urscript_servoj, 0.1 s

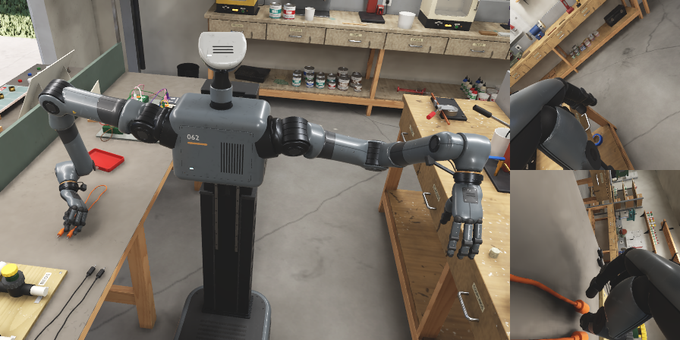R joints -16 106 -91 105 60 78 -56, 146 -522 26, 68 -15 -72, 41 89 20, 10, tips 17 28 124, 25 65 125, 6 44 75, -13 40 66. L joints -30 65 65 106 86 -92 -12, 332 635 358, 0 0 -100, -100 0 0, 96, tips 17 13 122, 29 -106 123, 6 -107 125, -18 -107 121. Torso joints 755. Base. Camera 1158 217 1057, -82 -8 -56, -13 99 5
servoj([-0.2737, 1.8439, -1.5901, 1.8377, 1.0522, 1.3542, -0.9802]) # right
rq_move(229) # right
set_thumb([0.017, 0.028, 0.124]) # right
set_index([0.025, 0.065, 0.125]) # right
set_middle([0.006, 0.044, 0.075]) # right
set_ring([-0.013, 0.040, 0.066]) # right
servoj([-0.5246, 1.1261, 1.1407, 1.8546, 1.5066, -1.5987, -0.2166]) # left
rq_move(0) # left
set_thumb([0.017, 0.013, 0.122]) # left
set_index([0.029, -0.106, 0.123]) # left
set_middle([0.006, -0.107, 0.125]) # left
set_ring([-0.018, -0.107, 0.121]) # left
set_torso([0.755])
set_base([0.000, 0.000, 0.0000])

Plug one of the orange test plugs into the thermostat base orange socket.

servoj([-0.2720, 1.8245, -1.5875, 1.8214, 1.0538, 1.3486, -0.9811]) # right
set_base([0.000, 0.000, 0.0004])
